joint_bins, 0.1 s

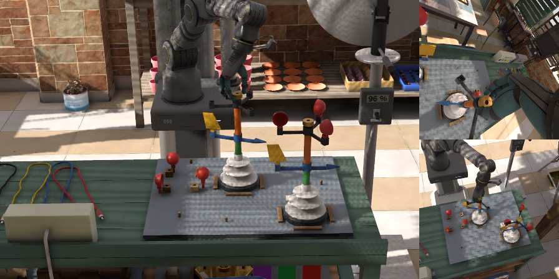R joints -27 36 3 48 -26 93 83, 532 193 1155, -13 19 -97, 55 -80 -23, 26, tips 13 19 105, 18 58 106, 3 59 105. Torso joints 587. Base. Camera 2282 200 1891, -89 -4 -45, -3 100 -3

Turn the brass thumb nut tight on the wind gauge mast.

139 120 138 141 132 110 90 107 128 127 128 128 128 128 128 128 128 128 128 128 128
